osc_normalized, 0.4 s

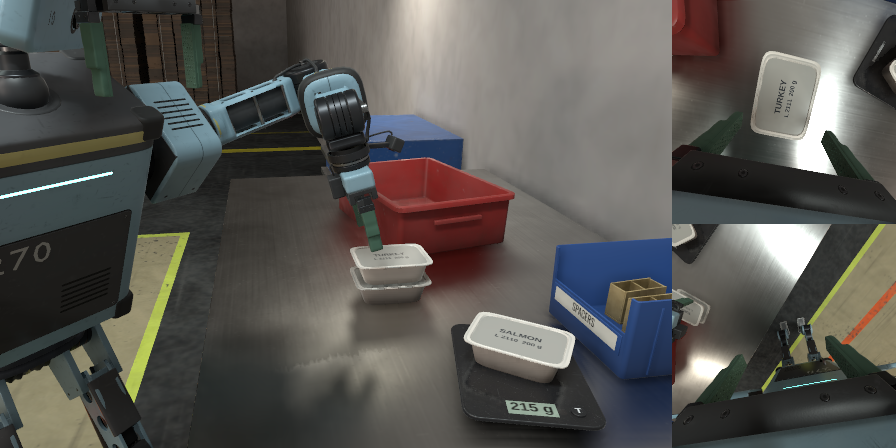R 364 35 404, 0 0 -100, 0 -100 0, 110. L 442 380 132, 17 18 -97, 70 -71 -1, 110. Camera 902 -334 453, -56 75 -34, 80 60 0

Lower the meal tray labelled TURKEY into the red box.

[0.000, 0.000, 0.000, 0.000, 0.000, 0.000, -1.00, 0.022, 0.037, -0.275, 0.000, -0.001, 0.014, -1.00]
